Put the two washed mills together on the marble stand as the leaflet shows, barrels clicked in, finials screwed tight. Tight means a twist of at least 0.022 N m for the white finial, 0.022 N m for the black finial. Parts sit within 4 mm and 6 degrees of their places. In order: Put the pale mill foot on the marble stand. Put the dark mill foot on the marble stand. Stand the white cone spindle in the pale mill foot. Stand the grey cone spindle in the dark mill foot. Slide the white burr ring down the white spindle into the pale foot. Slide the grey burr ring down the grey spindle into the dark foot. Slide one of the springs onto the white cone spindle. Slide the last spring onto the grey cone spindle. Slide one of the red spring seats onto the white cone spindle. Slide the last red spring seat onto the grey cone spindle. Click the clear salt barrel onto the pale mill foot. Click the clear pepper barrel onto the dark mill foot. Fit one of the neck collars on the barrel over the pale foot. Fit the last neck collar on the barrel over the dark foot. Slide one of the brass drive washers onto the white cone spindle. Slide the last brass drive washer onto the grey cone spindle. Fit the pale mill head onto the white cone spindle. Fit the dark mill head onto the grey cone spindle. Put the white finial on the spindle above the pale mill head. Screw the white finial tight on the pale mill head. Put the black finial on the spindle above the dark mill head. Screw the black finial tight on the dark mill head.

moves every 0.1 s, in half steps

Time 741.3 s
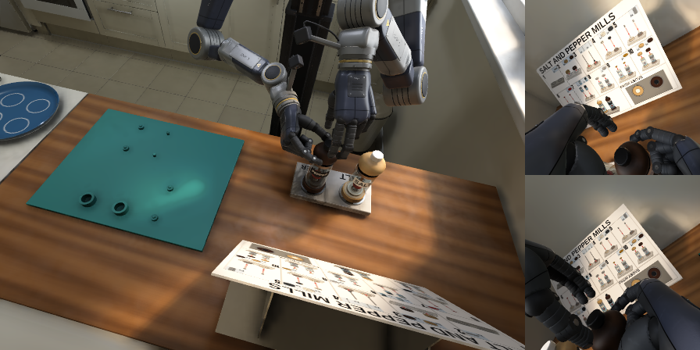C555 R541618347580521444443500418033t515514624i515580625m506545562r490543555l478542551e464620454 L543606346500600500496500600065t515492625i524413626m506411625r490460566l479461560e598605393

L500520502500494500500t500485500i500511500m500512500
L500520502t500488500i500511500m500512500
L500514502t500491500i500512500m500512500
L500506502t500501500i500501500m500501500
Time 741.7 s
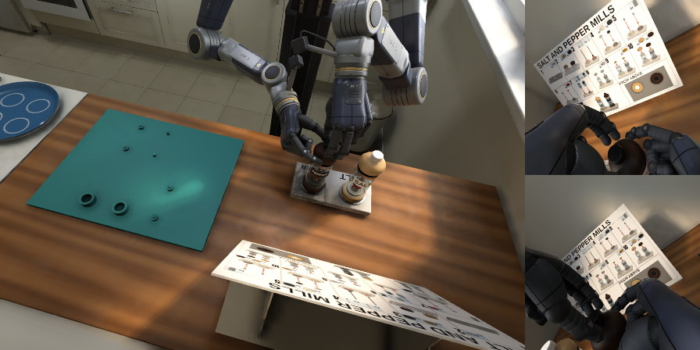C555 R541618347580521444443500418033t515514624i515580625m506545562r490543555l478542551e464620454 L543610346500600500494500600035t515477625i524428626m506427625r490460566l479461560e599607395

L500502502t501495499i500503499m500503499r500500498l500499498
Lt500501500m500501500r500500501l500499500
Lt500496499i500505499m500504499r500500499l500500499
Lt500499500i500502500m500502500r500500501l500500501
